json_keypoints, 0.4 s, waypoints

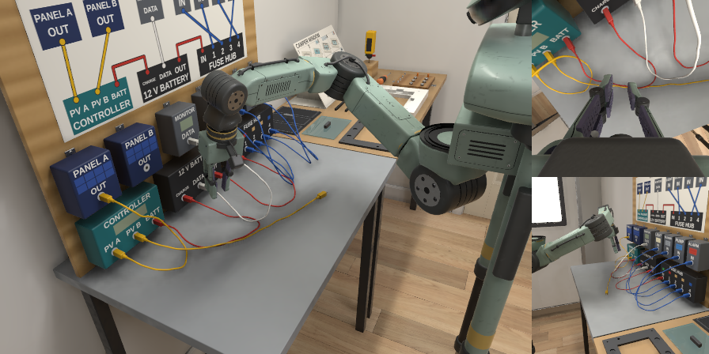R 694 165 158, 25 -7 -97, -50 -87 -6, 24. Base. Camera 174 795 648, 45 -73 -51, -87 -49 -6
{"arm": {"points": [663.9, 173.5, 274.3, 704.8, 183.9, 159.9, 682.9, 145.8, 157.1]}, "base": [0.0, 0.0, 0.000]}

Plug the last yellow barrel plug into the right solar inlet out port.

{"arm": {"points": [601.0, 64.1, 329.8, 638.2, 54.7, 214.0, 601.4, 30.5, 212.5]}, "base": [0.2, 0.1, 0.000]}
